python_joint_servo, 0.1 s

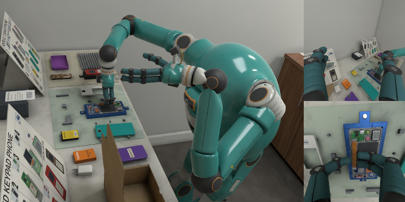R joints 67 87 -49 123 -90 86 154, 401 -309 32, 0 0 -100, 17 98 0, 12, tips 0 -15 130, 12 14 130, -12 14 131. L joints 71 29 9 136 -121 87 -71, 460 61 402, 63 -78 -7, -78 -63 1, 126, tips 0 75 145, 12 -74 147, -12 -74 147. Torso joints 435. Base. Camera 876 842 846, -44 -72 -54, -88 47 10
right.servo_j([1.170, 1.516, -0.849, 2.150, -1.578, 1.495, 2.682])
right.gripper.move(0.012)
right.move_thumb(0.000, -0.015, 0.130)
right.move_index(0.012, 0.014, 0.130)
right.move_middle(-0.012, 0.014, 0.131)
left.servo_j([1.241, 0.503, 0.162, 2.381, -2.110, 1.516, -1.236])
left.gripper.move(0.126)
left.move_thumb(0.000, 0.075, 0.145)
left.move_index(0.012, -0.074, 0.147)
left.move_middle(-0.012, -0.074, 0.147)
torso.move(0.435)
base.move(0.000, 0.000, 0.000)

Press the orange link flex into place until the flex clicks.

right.servo_j([1.182, 1.523, -0.839, 2.151, -1.561, 1.508, 2.629])
right.gripper.move(0.014)
